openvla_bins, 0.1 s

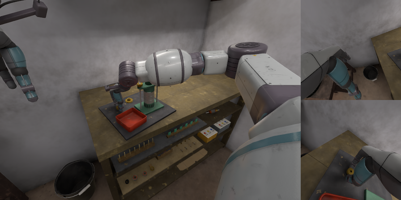R -178 37 728, 0 85 53, -59 -42 68, 12, tips 22 35 153, 23 79 154, 9 56 78. L -361 -34 368, 0 85 53, 79 33 -52, 119, tips 22 14 152, 30 -130 154, 6 -130 154. Camera 449, 0 -85 -53

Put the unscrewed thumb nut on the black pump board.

128 128 128 128 129 129 0 126 122 130 126 133 130 128 128 128 128 128 128 128 128 128 255 128 128 128 128 128 128 128 128 128
